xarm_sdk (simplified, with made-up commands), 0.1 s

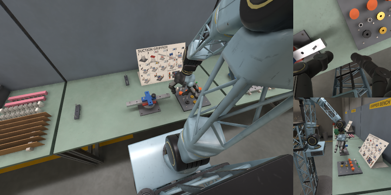R 402 -167 160, 0 0 -100, -51 -86 0, 39, tips 0 -32 175, 30 124 157, 0 30 178, -30 122 160. Base. Head -17 54. Camera 10 182 755, 56 -17 -81, -29 -96 0
arm.set_servo_cartesian([402.0, -166.8, 160.1, -179.9, 0.2, -30.6])
arm.set_gripper_position(217)
arm.move_thumb(0.0, -32.1, 175.4)
arm.move_index(30.3, 124.4, 157.3)
arm.move_middle(0.0, 30.1, 177.8)
arm.move_ring(-30.3, 121.6, 159.8)
base.move(0.0, 0.0, 0.0)
head.move(-16.9, 53.9)

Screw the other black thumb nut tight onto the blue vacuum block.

arm.set_servo_cartesian([390.2, -217.0, 149.6, -180.9, -0.1, -28.1])
arm.set_gripper_position(219)
arm.move_thumb(0.0, -32.3, 175.4)
arm.move_index(30.3, 123.8, 157.4)
arm.move_middle(0.0, 29.9, 177.7)
arm.move_ring(-30.3, 125.1, 156.4)
